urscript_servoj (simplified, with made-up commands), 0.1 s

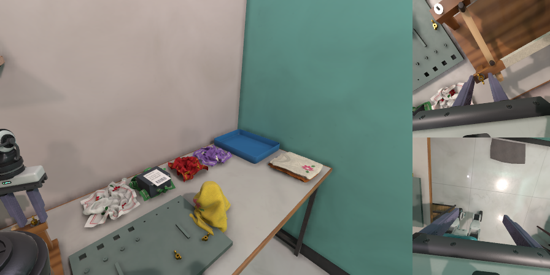R joints 135 32 -106 93 -52 98 -122, 416 -145 416, 0 0 -100, 0 -100 0, 128. L joints 79 132 -95 80 -80 79 -166, 19 732 152, 0 -1 -100, -93 38 0, 40. Torso joints 388. Base. Head 49 24. Camera 131 69 611, 60 69 -41, 75 -66 0
right: servoj([2.3549, 0.5562, -1.8463, 1.6228, -0.9112, 1.7066, -2.1232])
right: rq_move(0)
left: servoj([1.3756, 2.3043, -1.6587, 1.3922, -1.3949, 1.3707, -2.8946])
left: rq_move(175)
set_torso([0.388])
set_base([0.000, 0.000, 0.0000])
set_head([0.8492, 0.4212])

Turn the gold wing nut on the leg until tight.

left: rq_move(167)
set_base([0.000, 0.000, -0.0001])
